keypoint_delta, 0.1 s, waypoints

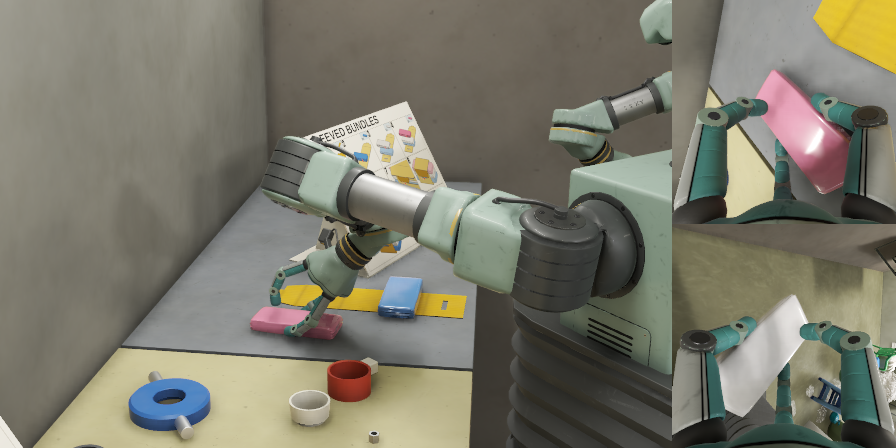R 576 534 1653, 66 72 22, 62 -35 -71, 62, tips 0 -44 147, 25 14 144, -38 22 147. L -85 644 1443, -67 73 16, 56 34 76, 60, tips 0 43 146, 24 -14 144, -35 -24 147. Base. Camera 674, 0 32 95, 100 1 0

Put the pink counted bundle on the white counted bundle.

R463500483500495499488505529t500510498i501501500m512488497 L500460499492495490508505514t500490498i501500500m509514497 B500500500
